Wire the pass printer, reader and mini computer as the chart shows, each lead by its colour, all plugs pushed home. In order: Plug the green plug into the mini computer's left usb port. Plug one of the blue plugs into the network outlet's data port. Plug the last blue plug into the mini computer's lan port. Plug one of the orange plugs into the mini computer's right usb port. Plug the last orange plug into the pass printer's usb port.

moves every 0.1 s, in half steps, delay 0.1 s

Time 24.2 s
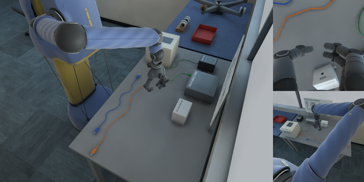C547 R521725457502600499591499543027t500474659i515524660m485524660e427601408

R393502422501532501500e390512436
R393502422499532501500e388512442
R394500423499532501500e385516447
R396500424500532500500e382518453
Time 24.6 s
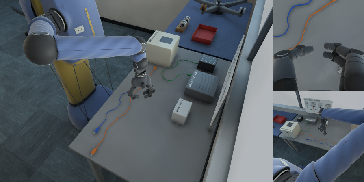C547 R501726443502600499597498523027t500474659i515524660m485524660e408603399

R394500423500532500500e378522457
R394502423499532501500e377524462
R395500422499532501500e376526469
R395500422499530501500e373528475
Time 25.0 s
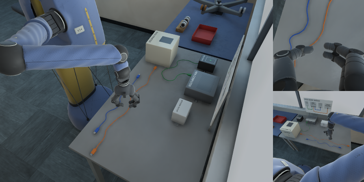C547 R476726425503600499600497497027t500474659i515524660m485524660e375608388

R394502423499530501500e371530480
R396504424500532500500e372536487
R396512424500532500500e375544493
R401520430499530501500e388546497
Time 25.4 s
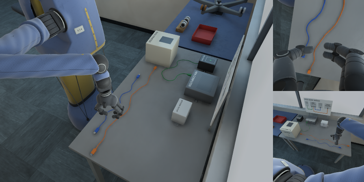C547 R454728409503600499597497475027t500474659i515524660m485524660e347615386

R429524450499522501500
R461524474499512501500
R487524491
R496526499
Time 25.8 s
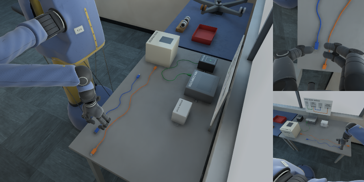C547 R441733399503600499592497462027t500474659i515524660m485524660e336621386

R499526501
R499526501
R500518503
R500508503
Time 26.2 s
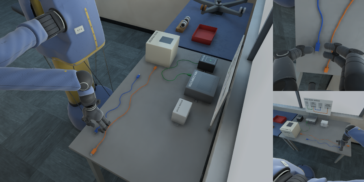C547 R440739399502600498592498462027t500474659i515524660m485524660e337623386

hold
hold
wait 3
R502496504
hold
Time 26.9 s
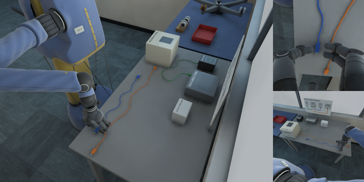C547 R440740399502600498592497462027t500474659i515524660m485524660e337624385

hold
hold
R497506506500504500500
R497514509500508500500
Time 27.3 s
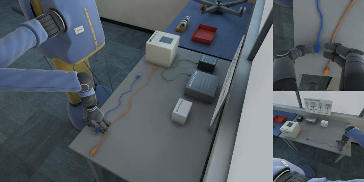C547 R441740399502600498592497462027t500474659i515524660m485524660e338623385

R499516507e501504499
R499514504
R500510503
R500506503
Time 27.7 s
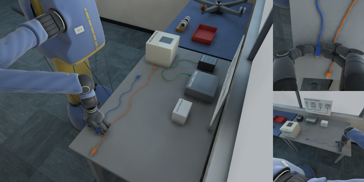C547 R440744400502600498591498459027t500474659i515524660m485524660e339624385

R500502503
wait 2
Rt500505500i500495500m500495500
hold
Ri500495500m500495500
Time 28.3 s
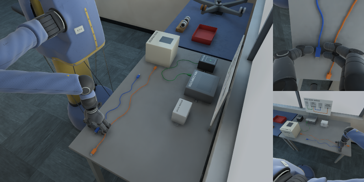C547 R440745400502600498591498459023t500477658i515522660m485522660e339625385

Rt500503500i500495500m500495500
Ri500495500m500495500
Rt500502500i500495500m500495500
Rt500503500i500495500m500495500
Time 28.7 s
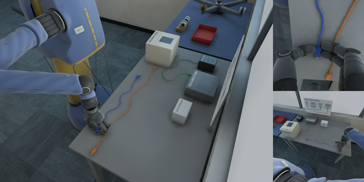C547 R440745400502600498591498459013t500481658i515516660m485517660e339625385

Rt500504500i500495500m500495500
R500500503t500499500i500495500m500501500
R500504503t500501499i500499499m500498499
R500506503t500507497i500495497m500493497
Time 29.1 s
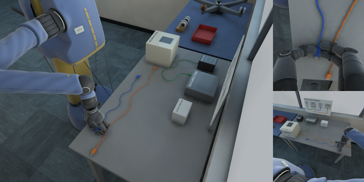C547 R440745400502600498591497459010t500481658i515512660m485515660e339625385

Rt500512494i500492495m500489495
Rt500513494i500490495m500489495
R499506501
hold
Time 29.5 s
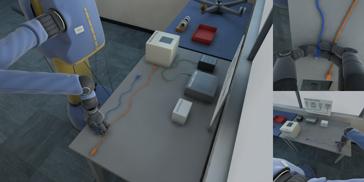C547 R440745400502600498591497459007t500483657i515511659m485513660e339625385

hold
hold
hold
R499508501
hold
R499506501
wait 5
R499476501
R500456503
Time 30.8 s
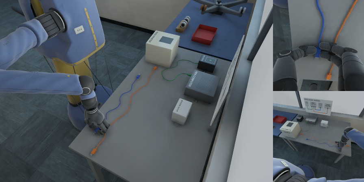C547 R440745400502600498591498459007t500483657i515511659m485514660e338625385

R503450506499498499500
R506456508499496501500
R525458515499488501500e521476501
R547462522500478500500e545468501
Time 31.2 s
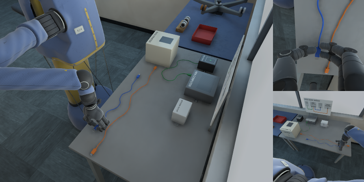C547 R441737400502600498592497460007t500483658i515511659m485514660e338622386

R576470536500462500500e581464501
R599478546501452501500e608466502
R609486553500446500500e622470507
R611492554500444500500e621474511
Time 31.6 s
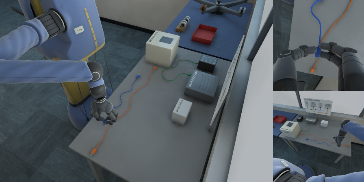C547 R459730408502600499599498488007t500483658i515511659m485514660e360613386

R612494553500444500500e618480514
R612496553500446500500e618484520
R611498554501446499500e616484526
R609498553501446499500
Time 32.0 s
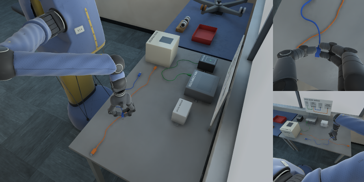C547 R479730416502600500597499523007t500483658i515511659m485514660e380609389

R609496553500444500500
R611498551499444499500e613496540
R612498553500446497500e609490547
R611500551500448497500
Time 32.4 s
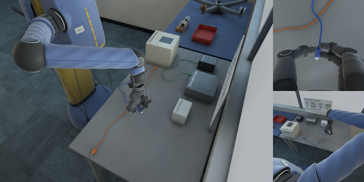C547 R503730426501600501580499560007t500483658i515511659m485514660e405605396

R611500549500448500500
R610502543500450500500
R594506531500460497500e584504551
R573510516500474497500
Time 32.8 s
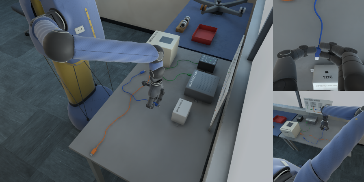C547 R529731436500600502549498587007t500483658i515511659m485514660e433604411

R555512497500488497500
R545516484499496499500
R532510483
R521502492
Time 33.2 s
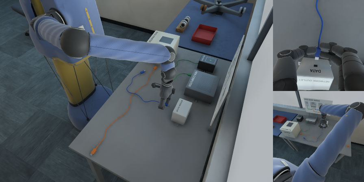C547 R540734435500600502541498591007t500483658i515511659m485514660e440606415

R511496497
R508496500
R506498500
hold
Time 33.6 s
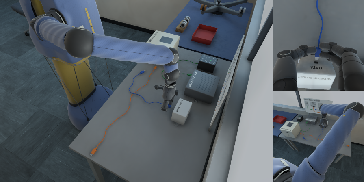C547 R543735433501600501542498591007t500483658i515511659m485514660e442607416

hold
hold
hold
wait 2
R503496500499498499500
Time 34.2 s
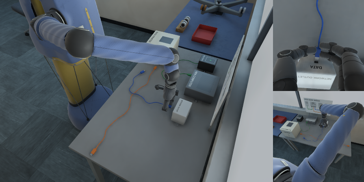C547 R544735433501600501542498591007t500483658i515511659m485514660e442608416

R506498497498496496500
R508498497
R508498497
R510496498
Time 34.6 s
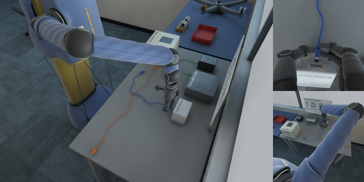C547 R545735432503600501540498592007t500483658i515511659m485514660e442608416

R508496497
R507496498
R504498498
R503498500
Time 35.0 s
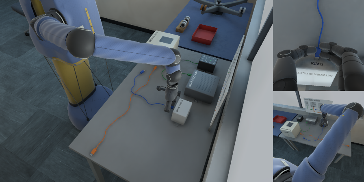C547 R547735431503600501540498592007t500483658i515511659m485514660e443608417

hold
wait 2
R503496500
R506496500
R507496498499500501500
